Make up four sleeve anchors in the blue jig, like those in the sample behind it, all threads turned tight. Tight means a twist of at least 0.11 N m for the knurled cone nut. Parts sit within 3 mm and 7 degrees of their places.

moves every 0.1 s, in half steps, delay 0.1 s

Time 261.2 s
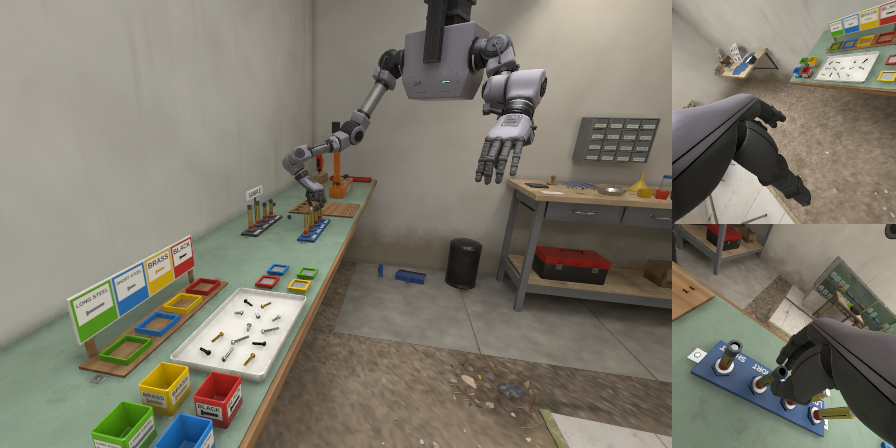C518 R479592597500600500597500476024t515527624i522566625m505566625r489540566l473538559e519512633 L591527433500600500566500575096t515512623i526395624m505394625r484394622l460398603e646506516

Rt500504500i500495500m500495500
Rt500503500
Rt500499500i500499500m500499500
Rt501509497i500495498m500496497r500500498l500500499
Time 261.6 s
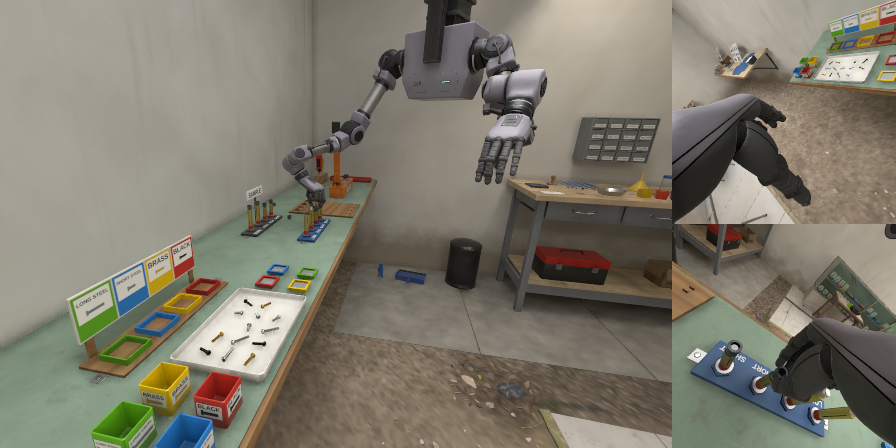C518 R479592597500600500597500476014t515531624i522561626m505560626r489540566l473538559e519512633 L591527433500600500566500575096t515512623i526395624m505394625r484394622l460398603e646506516

Rt502519493i499490496m500491495r500500497l500500497
Rt502522492i499489496m500490495r500500497
R499500496502504501500t502522492i499489496r500500497l500500498
R499500491502512501500r500500497l500500498
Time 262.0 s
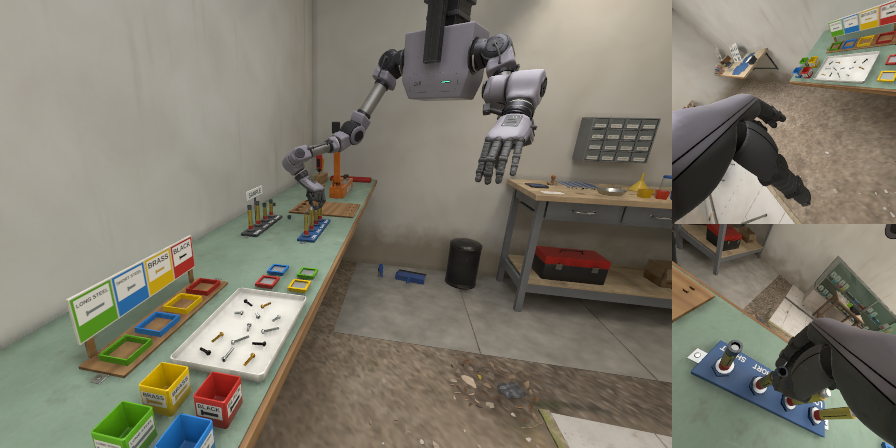C518 R479592598500600500597500476010t515534623i522560625m505558624r489540564l473538557e519512633 L591527433500600500566500575096t515512623i526395624m505394625r484394622l460398603e646506516

R500500494500530500500r500500497l500500498
R500500500500548500500t503519493i499490496m500491496r500500497l500500498
R498502506499576502500t503517494i499491497r500501497l500501498
R499502504499602502500t503516494m500492497l500501498
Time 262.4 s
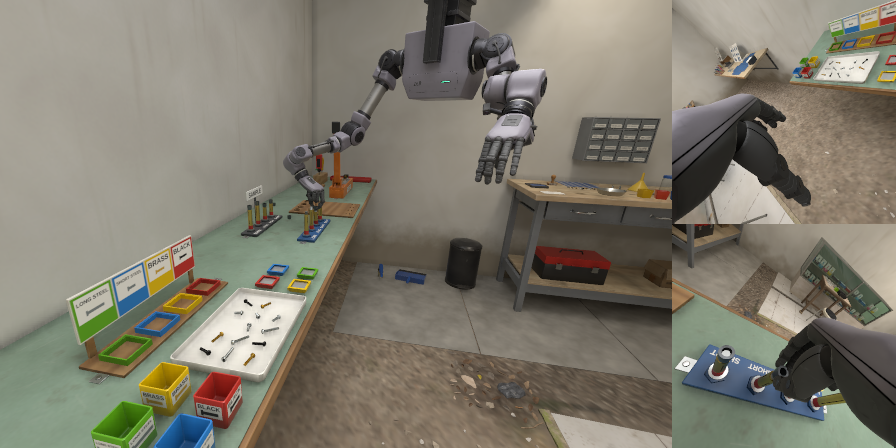C518 R478592596500600501590500455010t514534623i522559625m505559624r489541560l473538555e520514639 L591527433500600500566500575096t515512623i526395624m505394625r484394622l460398603e646506516

R502502505498614499500t503515495i499492497m500493497r500501498l500501498
R503502503498616499500r500501498l500501498
R501502503497616501500t502514495
R503502503497616501500m500494497r500501499l500501499
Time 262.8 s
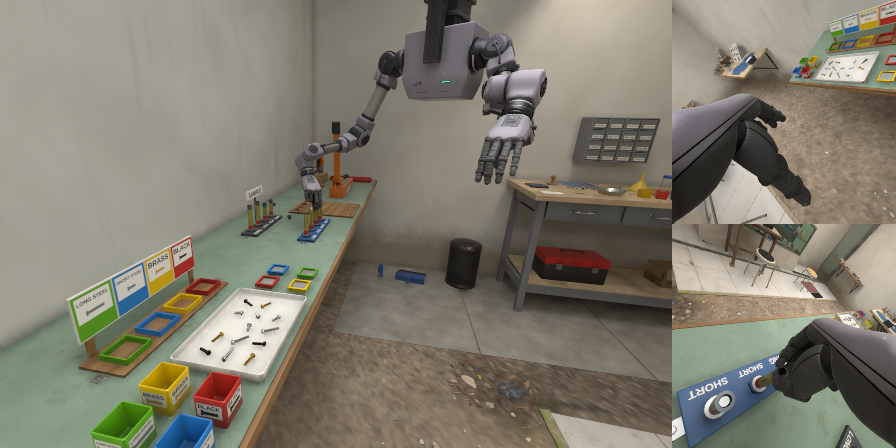C518 R478592597500600502531501405010t515534623i522560625m505559624r488542557l472539552e530517661 L591527433500600500566500575096t515512623i526395624m505394625r484394622l460398603e646506516

R503502503499614502500
R504500501499608502500t502516494i499491497m500493497
R504500501499606504500t503518494m500492497
R504502501501606504500
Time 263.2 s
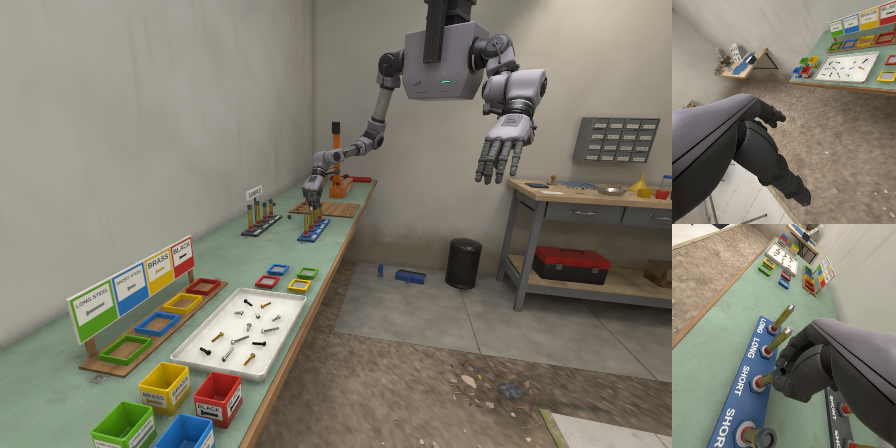C518 R479592598501600500450501413010t515534623i522560625m505559624r488543556l472540551e550520667 L591527433500600500566500575096t515512623i526395624m505394625r484394622l460398603e646506516

R503502499501606503500i499490497
R503502497502608501500t502517494
R503502499504610501500t502515495i499491497m500493497
R503502499504614501500t502514495
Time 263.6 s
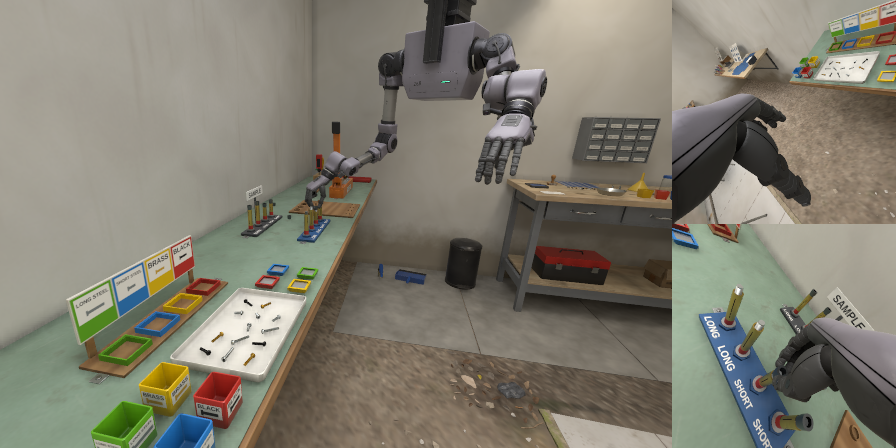C518 R479592598501600499403501475010t515534623i522560625m505559625r488543556l472540551e563524655 L591527433500600500566500575096t515512623i526395624m505394625r484394622l460398603e646506516

R503502499504618501500i499492497m500494497
R503500497502618501500t502513496
R503500497502616501500m500494498
R501502498504614499500t502515495
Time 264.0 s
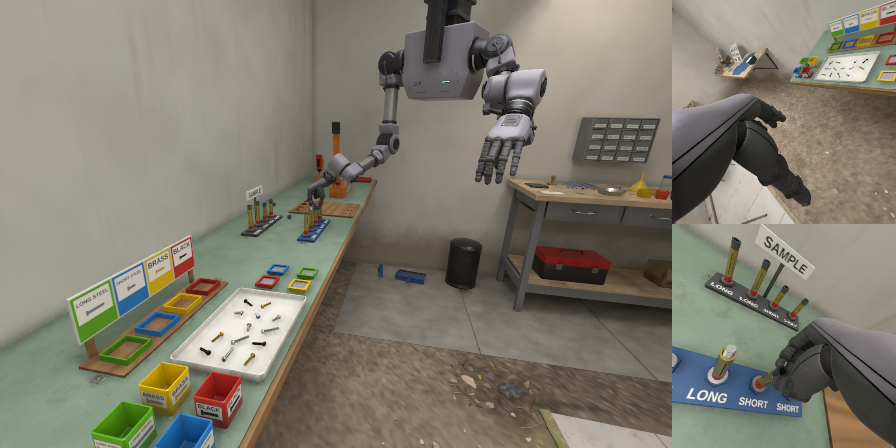C518 R479592597500600499418501557010t515534623i522560625m505559624r488543556l472540551e561524635 L591527433500600500566500575096t515512623i526395624m505394625r484394622l460398603e646506516

R501500498503616499500
R501500498503618499500
R503500499503596497500
R503498499503552497500
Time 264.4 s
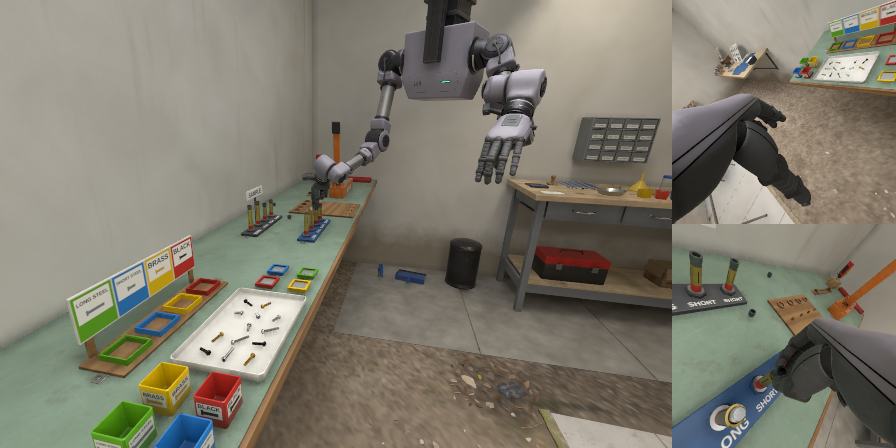C518 R479592597499600499488501599010t515533623i522560625m505558625r488543556l472540551e545519619 L591527433500600500566500575096t515512623i526395624m505394625r484394622l460398603e646506516

hold
R502500501
hold
Rt501508498i500496499m500497499
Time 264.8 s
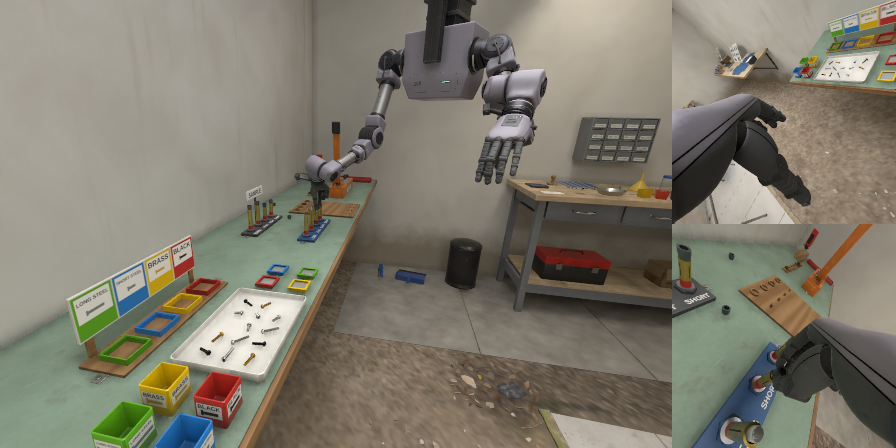C518 R479592597500600500511500599011t515533623i522560625m505559625r488543556l472540551e539517616 L591527433500600500566500575096t515512623i526395624m505394625r484394622l460398603e646506516

R497500501500496500500t500501500i500499500m500499500
R496500501500490500500t500499500i500501500m500501500
R497500501500484500500
R500500500498470499500t500500499i500501500m500501500
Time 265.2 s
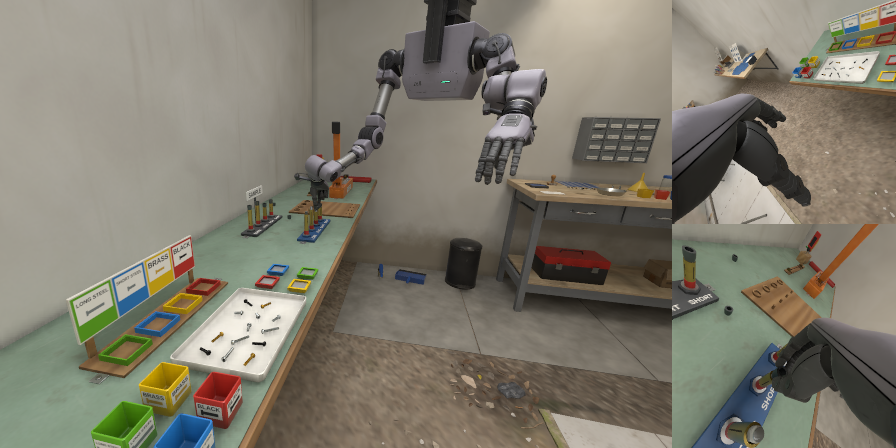C518 R479592597500600500507500600013t515532624i522561625m505559625r488543556l472540551e539517616 L591527433500600500566500575096t515512623i526395624m505394625r484394622l460398603e646506516

R501500498498446499500t500499500i500501500m500501500
R503502499500424500500t500497500i500504500m500504500
R504502499500404500500t500496500m500505500
R502502501500394500500t500498500i500502500m500503500
